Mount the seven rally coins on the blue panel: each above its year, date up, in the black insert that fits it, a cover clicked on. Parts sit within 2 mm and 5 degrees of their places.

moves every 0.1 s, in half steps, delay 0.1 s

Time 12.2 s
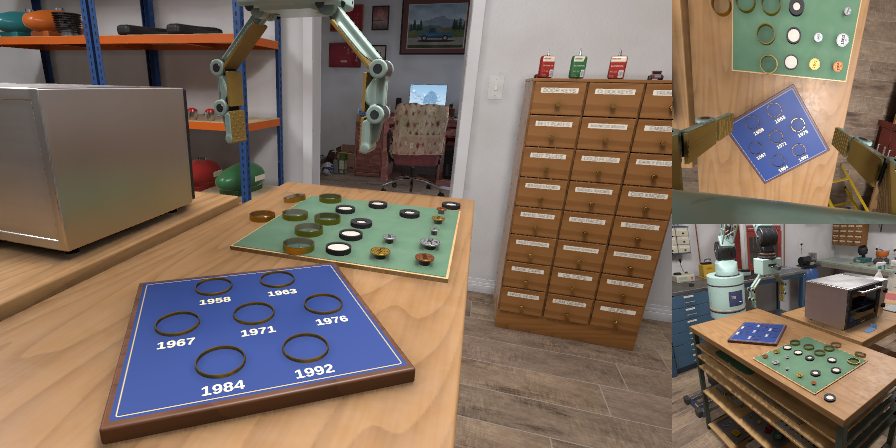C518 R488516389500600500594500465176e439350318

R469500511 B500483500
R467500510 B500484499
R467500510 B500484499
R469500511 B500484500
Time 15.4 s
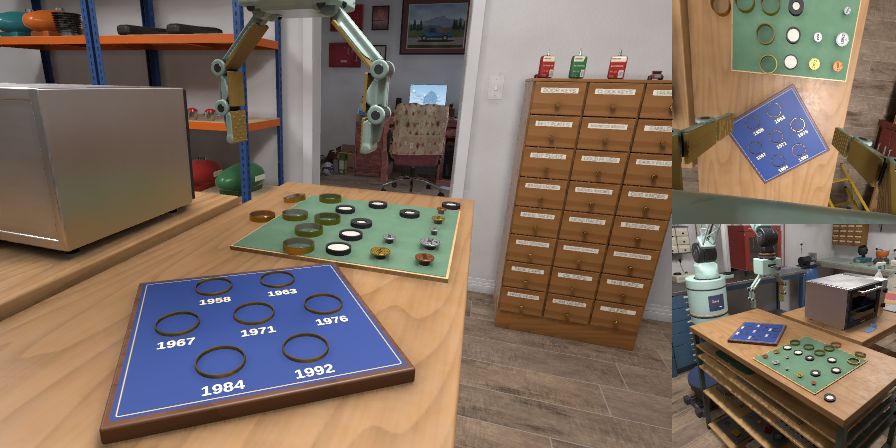C518 R488516389500600500593500465176e457347313

R488498505 B500494500
R491498504 B500494500
R492500502 B500495500
R492502502 B500495500
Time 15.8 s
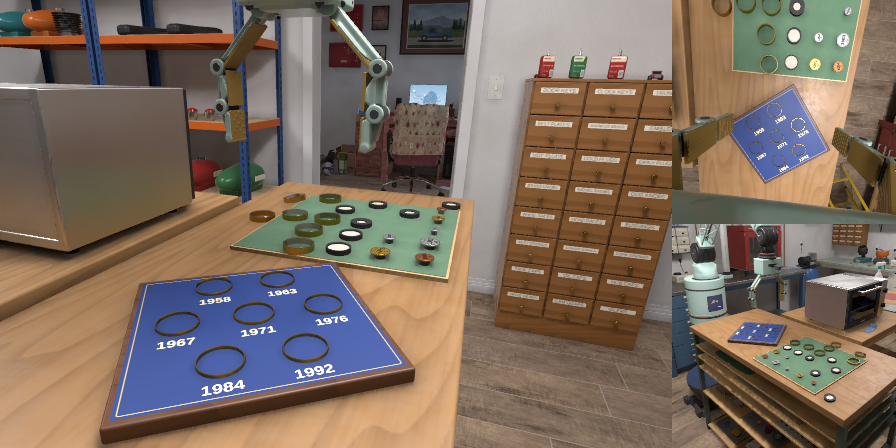C518 R488515389500600500594500465176e458347312

R492500502 B500496500
R492500502 B500496500
R495500502 B500497500
R495500502 B500497500
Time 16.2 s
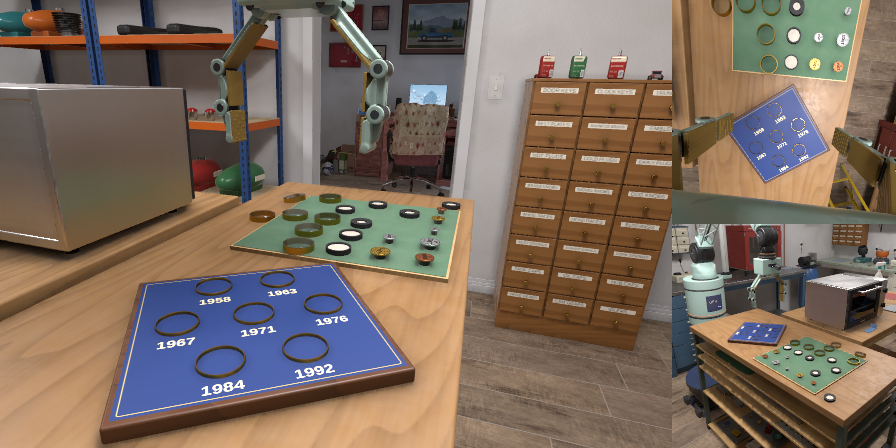C518 R488516389500600500594500465176e459347312

R495500502 B500498500
B500498500
R497500501
R499500502 B500499500
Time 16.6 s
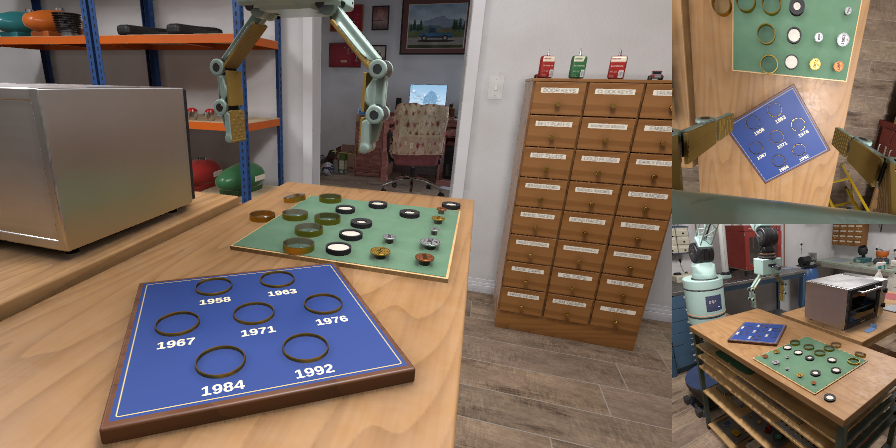C518 R488516389500600500594500465176e459347312

hold
R499500502
hold
hold
